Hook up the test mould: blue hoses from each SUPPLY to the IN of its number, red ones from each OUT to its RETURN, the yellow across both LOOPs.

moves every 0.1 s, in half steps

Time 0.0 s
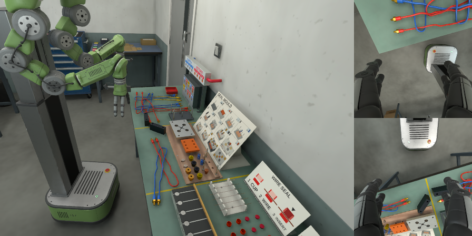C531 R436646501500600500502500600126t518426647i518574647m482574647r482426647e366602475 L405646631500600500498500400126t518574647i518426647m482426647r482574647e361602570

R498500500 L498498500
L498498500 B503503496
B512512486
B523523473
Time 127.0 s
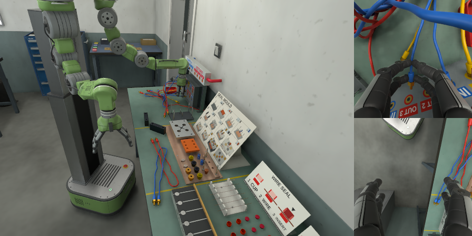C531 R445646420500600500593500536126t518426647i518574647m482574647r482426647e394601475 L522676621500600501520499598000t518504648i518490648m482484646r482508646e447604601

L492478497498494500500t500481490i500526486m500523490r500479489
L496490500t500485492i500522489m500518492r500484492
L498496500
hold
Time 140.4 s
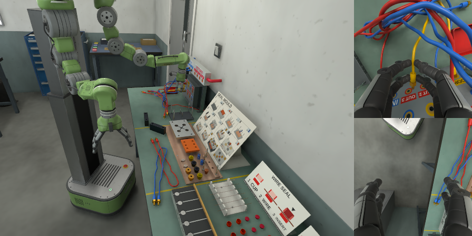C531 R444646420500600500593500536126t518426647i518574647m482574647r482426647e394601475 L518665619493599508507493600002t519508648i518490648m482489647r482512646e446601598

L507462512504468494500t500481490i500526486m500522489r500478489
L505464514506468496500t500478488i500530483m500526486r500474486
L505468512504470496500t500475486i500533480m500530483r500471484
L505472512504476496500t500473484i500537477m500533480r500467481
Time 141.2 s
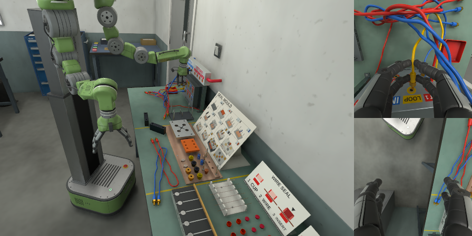C531 R444646420500600500593500536126t518426647i518574647m482574647r482426647e394601475 L520655623495599511473488595001t519508648i518490648m482489646r482512646e448597599

hold
hold
L508510501
L520520503
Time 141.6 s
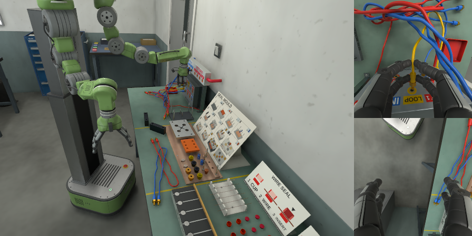C531 R444646420500600500593500536126t518426647i518574647m482574647r482426647e394601475 L521656623495599511473488596001t519508648i518490648m482489646r482512646e449597599

L522516503
L520508505
L516500505
L512492505
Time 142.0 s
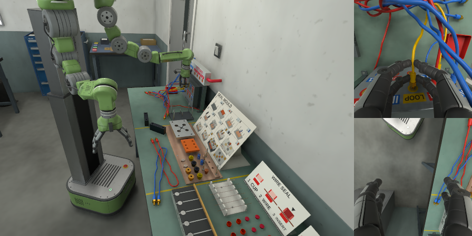C531 R444646420500600500593500536126t518426647i518574647m482574647r482426647e394601475 L526658624495599511473488596001t519508648i518490648m482489646r482512646e453595600

L514490503m500539474r500462475
L518494505500498500500
L520494505
L522492505
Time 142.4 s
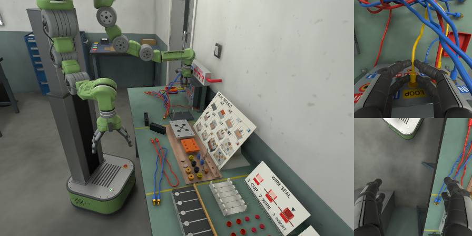C531 R444646419500600500593500536126t518426647i518574647m482574647r482426647e394601475 L528658624493599511473488595001t519508648i518490648m482489646r482512646e457593601

L516494505
hold
hold
hold
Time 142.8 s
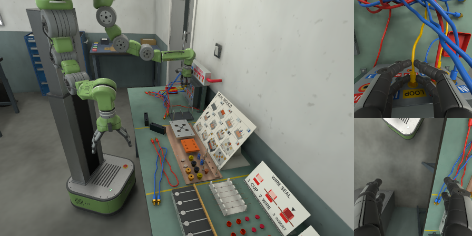C531 R444646419500600500593500536126t518426647i518574647m482574647r482426647e394601475 L528658624493599511473488595001t519508648i518490648m482489646r482512646e458592601

L508492503
L502492500
L496494500
L492494497
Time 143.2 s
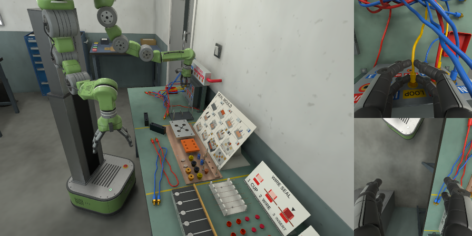C531 R445646420500600500593500536126t518426647i518574647m482574647r482426647e394601475 L528658624494599511472488595001t519507648i518490648m482489646r482512646e456593601

L492492497
L492494497
Lt500469480
hold
Li500542470m500538474
L496496498t500478487i500532480m500529483r500471484
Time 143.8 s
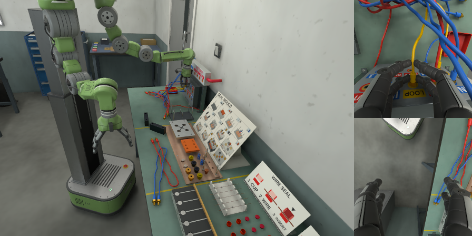C531 R445646420500600500593500536126t518426647i518574647m482574647r482426647e394601475 L528658624495599511472488595001t519507648i518490648m482489646r482512646e455594601

Lt500497495i500510493m500509495r500491495
L496494500t500510499i500493499m500494500r500506500
Lt500511499i500490499m500491500r500508500
Lt500512501i500488501m500491501r500508501
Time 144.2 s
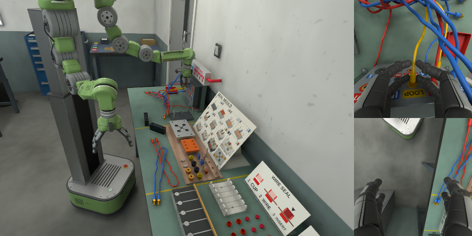C531 R444646420500600500593500536126t518426647i518574647m482574647r482426647e394601475 L527657624494599511472488595012t519515646i518487646m482485646r482515646e455593601

L498498498t500506501i500493501m500494501r500505501
Lt500501500m500498500r500501500
L498496500m500501500
L498480500i500501500r500499500
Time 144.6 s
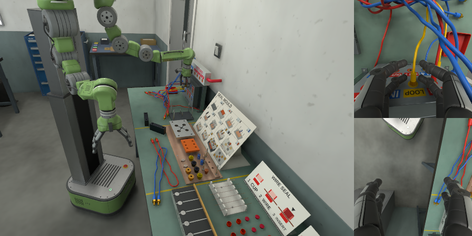C531 R444646420500600500593500536126t518426647i518574647m482574647r482426647e394601475 L527657624494599511472488595024t519520647i518480647m482480647r482520646e455593601

L498460500t500499500
L496432502498500500500
L496410502
L496396500498500500500
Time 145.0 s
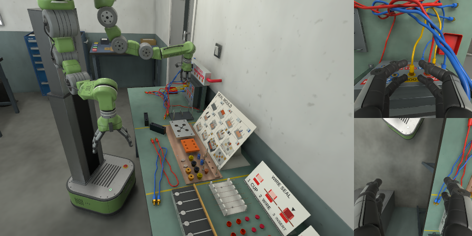C531 R445646420500600500593500536126t518426647i518574647m482574647r482426647e394601475 L527645624494599509472489596022t519519647i518481647m482481647r482517646e455589601

L498388504498498498500r500503500
L491394509500494498500
L481410515502488496500r500510502e502462506
L465462518500478500500r500505501e490490507
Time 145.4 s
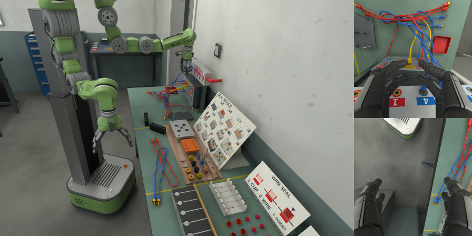C531 R444646420500600500593500536126t518426647i518574647m482574647r482426647e394601475 L526625625495600508468491594022t519519647i518481647m482481647r482519646e455580602

L461486522498470500500r500501500
L462498524498468502500r500499500
L464504524500466502500
L462502524500464500500
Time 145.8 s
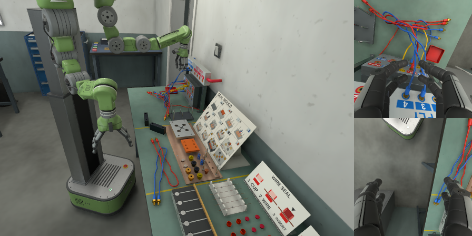C531 R445646420500600500593500536126t518426647i518574647m482574647r482426647e394601475 L517624630494600506446492584022t519519647i518481647m482481647r482520647e450579604

L456502525498462500500
L454500527498462500500
L454500525500464500500
L456502525500464500500
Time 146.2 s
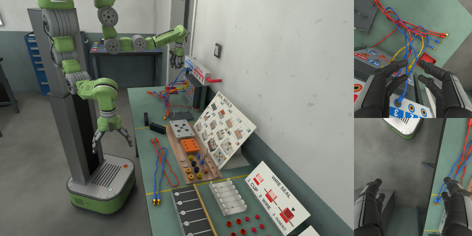C531 R444646420500600500593500536126t518426647i518574647m482574647r482426647e394601475 L508624636493600503425493566022t519519647i518481647m482481647r482519647e443579606

L460504526498464500500
L462506524498466500500
L460506524498468500500
L456508527500466500500
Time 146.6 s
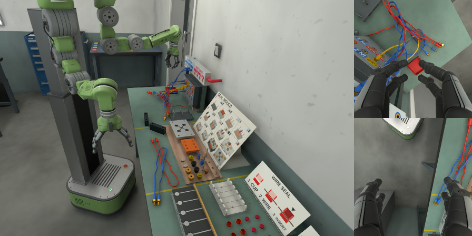C531 R445646420500600500593500536126t518426647i518574647m482574647r482426647e394601475 L500626641493600500410494544022t519519647i518481647m482481647r482519647e436579607

L454510529500464498500
L454514531500464498500
L456520531500464500500e478518507
Re502502498 L460526532500466500500e482530507
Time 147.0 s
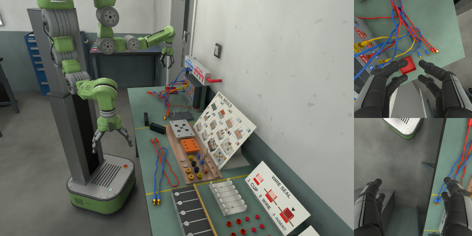C531 R444646420500600500593500536126t518426647i518574647m482574647r482426647e394601475 L490629648495600498402495517022t519519647i518481647m482481647r482519647e430581608

L464530532500466498500
L462532532500464498500
L460536534500462498500
L460538534500464498500
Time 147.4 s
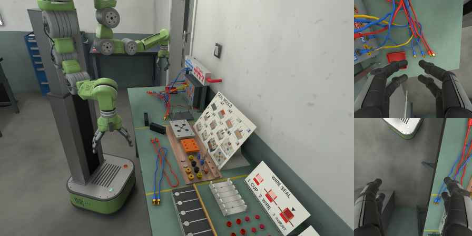C531 R445646420500600500593500536126t518426647i518574647m482574647r482426647e394601475 L482637655497600496401497489022t519519647i518481647m482481647r482519647e425586609

L460538534500464498500
L460538536500464498500
L460538536500464498500
L460536536502464500500
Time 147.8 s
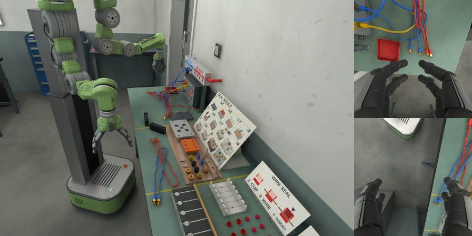C531 R444646420500600500593500536126t518426647i518574647m482574647r482426647e394601475 L474645663500600495408498462022t519519647i518481647m482481647r482519647e421590610

L460538536502464500500
L460538538502464498500
L460536536502464498500
L462532530502466498500
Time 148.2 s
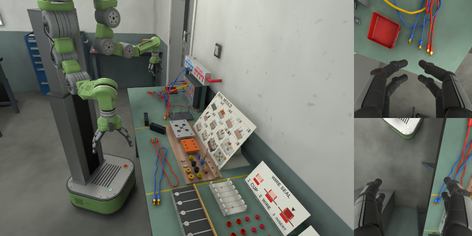C531 R444646420500600500593500536126t518426647i518574647m482574647r482426647e394601475 L465654671501600496422499438022t519519647i518481647m482481647r482519647e418593611

L467526522502472498500
L472516504502484498500
L479506487
L487502485
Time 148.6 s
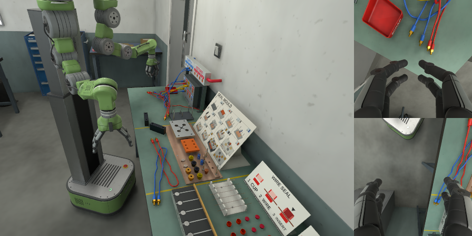C531 R445646420500600500593500536126t518426647i518574647m482574647r482426647e394601475 L460658673503600497431500428022t519519647i518481647m482481647r482519647e415595609

L494498494500500500500
hold
L498500500
B500499500
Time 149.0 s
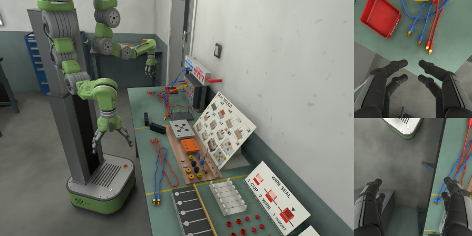C531 R444646420500600500593500536126t518426647i518574647m482574647r482426647e394601475 L459658671503600497431500428022t519519647i518481647m482481647r482519647e414596609

B502491500
B505477499
B508465498
B510460498
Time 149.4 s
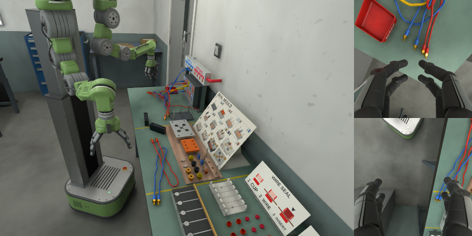C531 R444645415500600499593500536126t518426647i518574647m482574647r482426647e394601466 L459659666503600496431499428022t519519647i518481647m482481647r482519647e414596599

B509463499
B506474499
B502490500
hold
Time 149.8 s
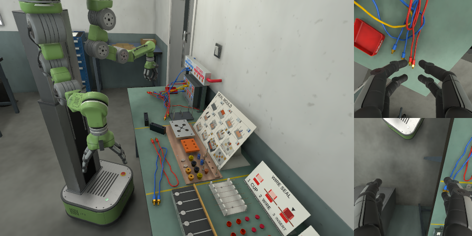C531 R444648395500600501593500536126t518426647i518574647m482574647r482426647e393601454 L459657647503600499430501428022t519519647i518481647m482481647r482519647e415596588

hold
hold
hold
hold
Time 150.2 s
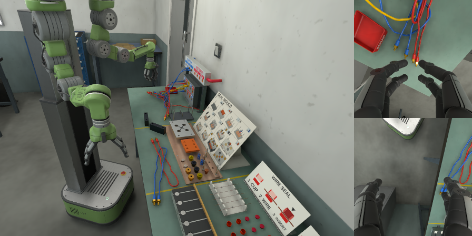C531 R444645401500600499593500536126t518426647i518574647m482574647r482426647e393601455 L459659653503600497431500428022t519519647i518481647m482481647r482519647e414596589

hold
hold
hold
hold
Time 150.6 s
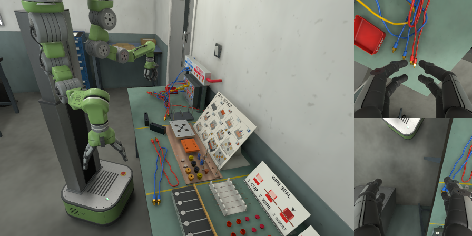C531 R444646398500600500593500536126t518426647i518574647m482574647r482426647e393601454 L459658650503600498430500428022t519519647i518481647m482481647r482519647e414596588

L503488514
L507476516
L501506518
L491550517
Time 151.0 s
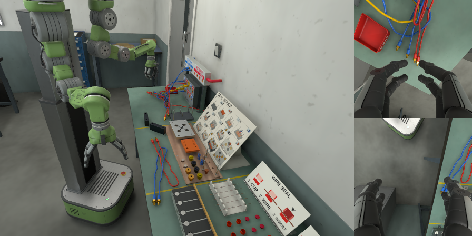C531 R444646399500600500593500536126t518426647i518574647m482574647r482426647e393601455 L460657654503600497431500428022t519519647i518481647m482481647r482519647e416595591

L487582511
L488594507500498500500
L490596501
L494584496
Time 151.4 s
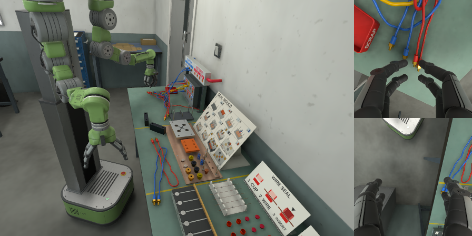C531 R444646399500600500593500536126t518426647i518574647m482574647r482426647e393601455 L458677655502600496431499427022t519519647i518481647m482481647r482519647e416601593

L501552484
L504520474
L501504478
hold
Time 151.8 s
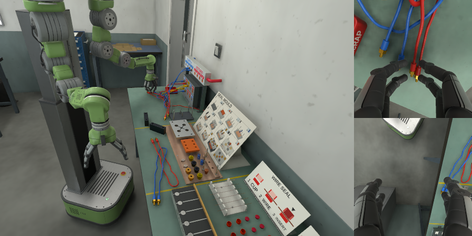C531 R444646399500600500593500536126t518426647i518574647m482574647r482426647e393601455 L459684652503600497431499428022t519519647i518481647m482481647r482519647e416604591

hold
hold
L506498492498512498500t500497500i500503500m500503500r500497500
L511500483496520496500t500495500i500505500m500505500r500495500
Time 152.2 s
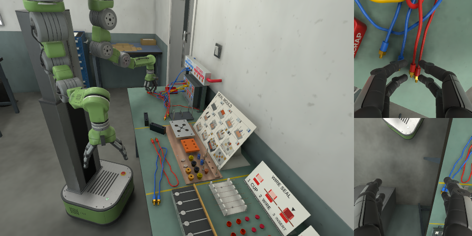C531 R444646399500600500593500536126t518426647i518574647m482574647r482426647e393601455 L459684651503600496429500430021t519519647i518481647m482481647r482519647e416604590

L509506485496518496500t500495500i500505500m500505500r500495500
L505512490496512496500t500495500i500505500m500505500r500495500
L506510500498514498500t500496500i500505500m500505500r500495500
L509504509500518500500t500494497i500510496m500510496r500490496
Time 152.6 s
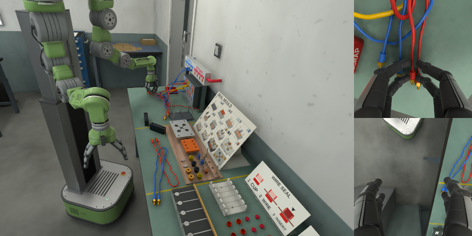C531 R444646399500600500593500536126t518426647i518574647m482574647r482426647e393601455 L462686649505600494420500439009t519512647i518487647m482487647r482513647e417604591

L511502511500520500500t500486494i500520491m500520491r500480491
L509500509500518498500t500488495i500517492m500517492r500483492
L504500504500510498500t500496499i500506498m500507497r500492497
L500500500500504500500t500499500i500503499m500503499r500497499
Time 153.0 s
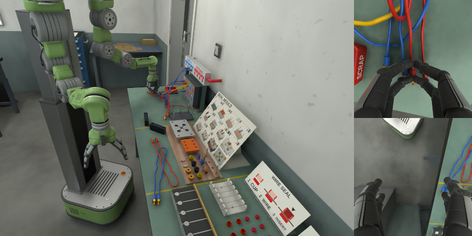C531 R444646399500600500593500536126t518426647i518574647m482574647r482426647e393601455 L464686650504600493414500449000t519506644i518495644m482495644r482506644e418604593

Lt500504502i500495503m500495503r500504503
hold
hold
L498500502r500502501
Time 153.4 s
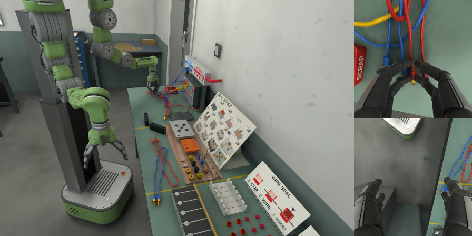C531 R444646399500600500593500536126t518426647i518574647m482574647r482426647e393601455 L464686650504600493413500450003t519510646i518491646m482491646r482510647e419604594

hold
Lt500504500i500496500m500496500r500505500
Lt500507500i500492500m500492500r500510500
Li500493500m500492500r500510500
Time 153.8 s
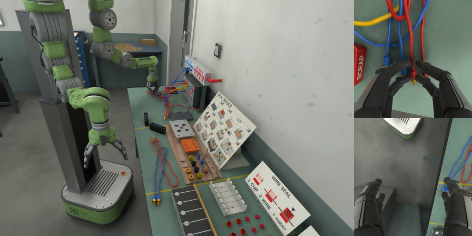C531 R444646399500600500593500536126t518426647i518574647m482574647r482426647e393601455 L464686650504600493413500450010t519513646i518487647m482488646r482514647e419604594

Lt500504500m500492500r500509500
Lm500493501r500502500
Lm500494501r500498500
L498500500498496500500m500494502
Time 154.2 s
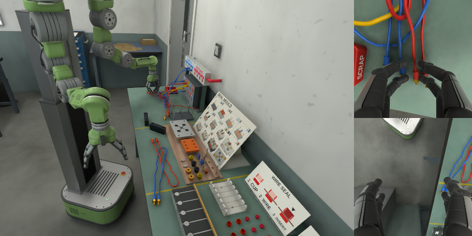C531 R444646399500600500593500536126t518426647i518574647m482574647r482426647e393601455 L464686651504600493413500450018t519517646i518483647m482483645r482520647e419604594

L498500502494488498500
L498502504492482495500
L498510502494486496500
L498520500496494498500m500496502
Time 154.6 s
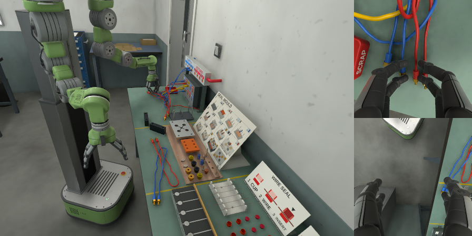C531 R444646399500600500593500536126t518426647i518574647m482574647r482426647e393601455 L464686651507599490419501442018t519517646i518483647m482484645r482518647e419603595

L498526498
L500520502
Lm500492503
L498512498m500492503r500503501
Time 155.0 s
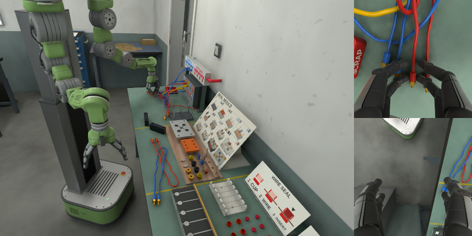C531 R443646399500600500593500536126t518426647i518574647m482574647r482426647e393601455 L464689651508599490419501441018t519517646i518483647m482484646r482514646e419604596

Li500499500r500504501
Lm500492503r500505502
L496508498t500497500i500504500m500500502r500499501
L498502500496500498500t500495500m500503501r500498501
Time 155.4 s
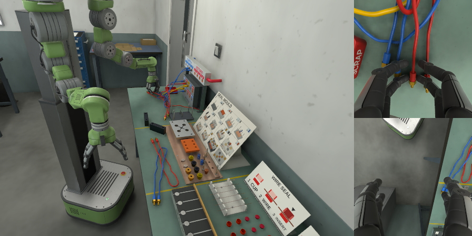C531 R444646399500600500593500536126t518426647i518574647m482574647r482426647e393601455 L464689651508599490419501441017t519517646i518484646m482484646r482515646e419604596

L498494502494500496500i500505500m500504500r500497500
L498482502t500495500i500505500m500505500r500495500
L498472502t500495500i500505500m500501500r500499500
L498470500i500505500r500501500
